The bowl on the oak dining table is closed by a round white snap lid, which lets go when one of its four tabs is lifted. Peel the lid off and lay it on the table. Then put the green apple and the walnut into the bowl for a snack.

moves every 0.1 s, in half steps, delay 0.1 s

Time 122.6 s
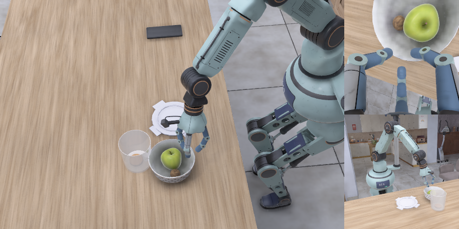C550 R507795456492595470525531592034t500475646i522513646m478513646e565680514

R500534500t500505499i494496498m506496498
R500530500t500500501i500500501m500500501
R500524500t500504499i495497498m505497498
R500514500t500497501i503502502m496503502
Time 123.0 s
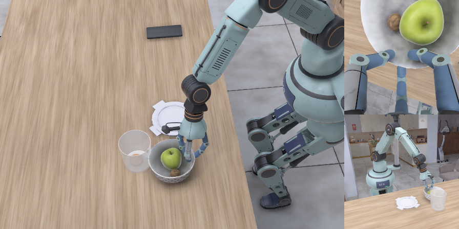C550 R507802456492595470525531592025t500479646i518510645m483509645e562684512

hold
hold
hold
R503500500t500504500i496498500m504497500
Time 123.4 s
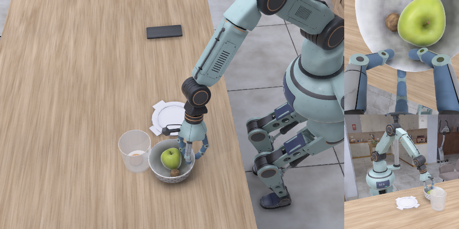C550 R507803456491595470525531592030t500476646i520512646m480512647e562684512

hold
R503500500t500504500i496497500m505497500
R506500500t500504500i496497500m505497500
R506500500t500504500i496497500m505497500
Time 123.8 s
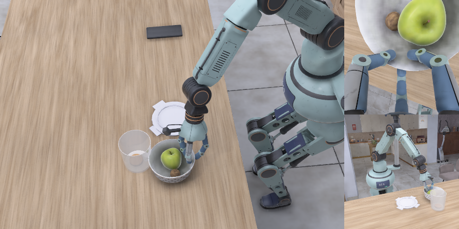C550 R508803456491595470525531592020t500481646i516509647m485509647e563683512

R506500500t500504501i496498500m505497500
Rt500504501i495498500m505497500
Rt500505500i495498500m505497500
R501500501t500506500i500500499m505497500
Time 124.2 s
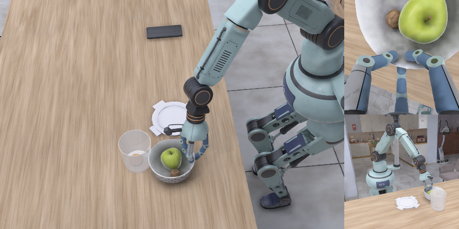C550 R508803456491595470525531592011t500485647i512507647m490506647e563683512

Rt500507499i501501499m505497499
Rt500507499m501499499
Rt500507499
Rt500505497i495497498m508495496
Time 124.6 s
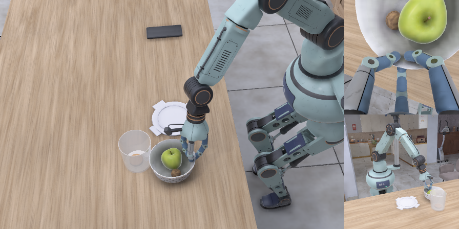C550 R509803456491595470525531592007t500489648i513507646m492506648e563683512

Rt500510494i487492493m517490490
Rt500514491i482489489m522486485
R503500500500498500500i485493491
R506500500500496500500t500514491i488496493m522485483
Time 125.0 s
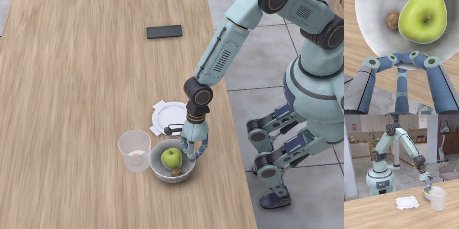C550 R509803456492595470525531592000t500492646i507502643m493505647e563683512

R511498503500492500500t500516490i487496492m524484481
R517498506500488500500i486497492m523484482
R520498509500482500500t500515491m522484483
R521498510500478500500
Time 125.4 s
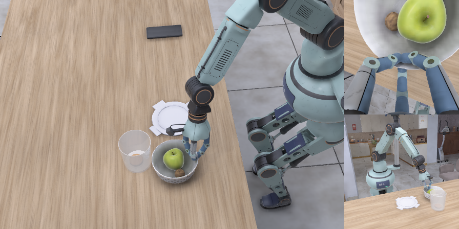C550 R512803457494595470516531594000t500492646i507502643m493506647e564682513

R522498512499476499500
R522498512500474500500i486498492m521483482
R520498512500474500500t499510495i492502497m515485488
R517498512500474500500t499510495
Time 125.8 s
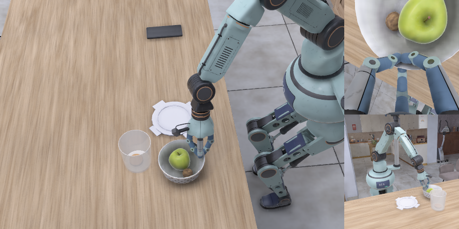C550 R517803459500595469498531595000t500492646i506502643m493505647e564681514

R513498510500478500500t499510494
R510498507500482500500t499511494i491502497m518484486
R507498504500488500500
R506500503500492500500i491496495m517489489
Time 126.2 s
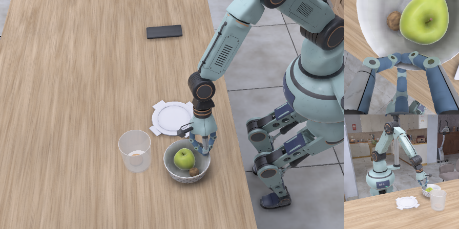C550 R519803461504595470486531594000t500492646i506503644m492505647e564680515

Rt500513493i489495493m519488487
Rt500514492i487494491m521487485
R500498500t500516490i485493489m523485482
Ri486493490m523485483
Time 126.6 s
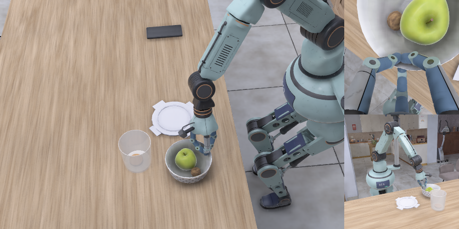C550 R520803461505595470484530594000t500492646i506502643m493506647e564680515

hold
hold
Rt500511493i490496493m519488486
R499500499t500493499i506505500m500498496
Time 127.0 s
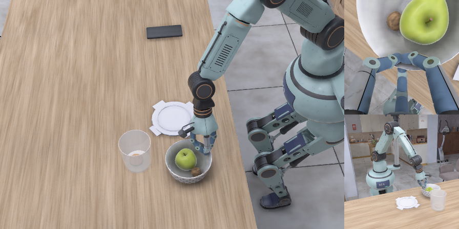C550 R520803461505595470484530594000t500493646i506502643m493506647e564680515

Rt500474501i524516504m478511500
R497500497t500469501i530520504m470516500
R496498499t500471501i527517503m471517500
R496494499t500485500i515508501m484509500
